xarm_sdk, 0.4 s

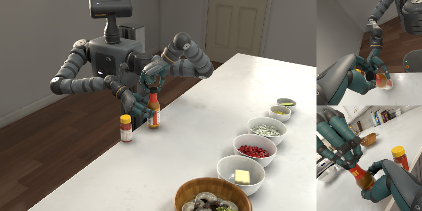R 232 344 81, -44 80 -42, 88 48 0, 45, tips 15 16 124, 24 76 126, 6 77 126, -10 43 56, -22 42 51. L 226 348 172, 0 0 -100, -48 88 0, 23, tips 15 -28 124, 23 -66 125, 6 -66 125, -10 -43 56, -22 -42 51. Camera 1147 967 684, -74 -48 -47, -54 84 0
right.set_servo_cartesian([231.6, 344.1, 80.7, 179.9, -65.3, 119.0])
right.set_gripper_position(400)
right.move_thumb(14.7, 16.3, 124.3)
right.move_index(24.1, 76.2, 125.5)
right.move_middle(6.5, 76.9, 125.6)
right.move_ring(-10.3, 42.5, 56.0)
right.move_little(-21.8, 41.8, 50.8)
left.set_servo_cartesian([225.8, 347.5, 171.5, -179.8, -0.1, -151.2])
left.set_gripper_position(203)
left.move_thumb(15.1, -27.9, 123.8)
left.move_index(23.1, -65.7, 124.7)
left.move_middle(5.9, -66.1, 124.6)
left.move_ring(-10.0, -42.9, 55.5)
left.move_little(-21.9, -41.9, 50.7)

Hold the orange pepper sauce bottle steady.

right.set_servo_cartesian([231.7, 344.3, 80.2, 180.3, -65.3, 118.8])
right.set_gripper_position(263)
right.move_thumb(17.8, 50.4, 114.3)
right.move_index(21.9, 59.2, 121.5)
right.move_middle(5.6, 59.8, 120.5)
right.move_ring(-10.6, 42.0, 55.8)
right.move_little(-21.4, 41.8, 50.7)
left.set_servo_cartesian([227.2, 346.0, 170.8, -180.2, -0.1, -150.7])
left.set_gripper_position(193)
left.move_thumb(15.0, -26.9, 123.8)
left.move_index(23.3, -66.8, 124.8)
left.move_middle(5.9, -67.2, 124.6)
left.move_ring(-10.1, -43.1, 55.2)
left.move_little(-21.5, -41.9, 50.8)
